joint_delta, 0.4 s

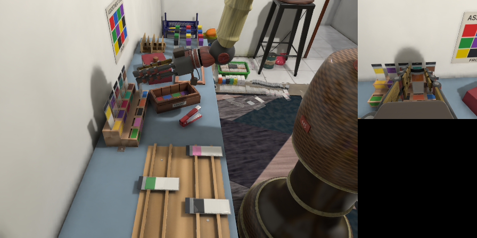R joints 19 30 48 91 -19 -63 4, 733 -163 161, 96 -4 -29, -4 -100 0, 39. Torso joints 262. Camera 611 536 553, -1 -76 -65, -100 1 0

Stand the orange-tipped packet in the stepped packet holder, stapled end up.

R497529500472503489502498
